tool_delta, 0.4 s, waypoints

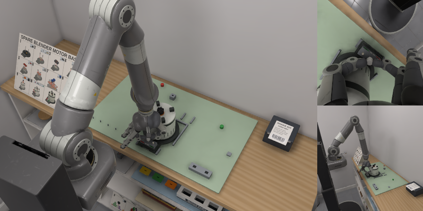R -70 1129 863, 0 100 0, -100 0 -7, 12, tips 0 -20 157, 30 108 170, 0 15 159, -30 104 173. Base. Camera 1197, -2 73 68, 100 2 0

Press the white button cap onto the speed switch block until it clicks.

R501500503500500500488t500508496i500500500m500486493r500505496
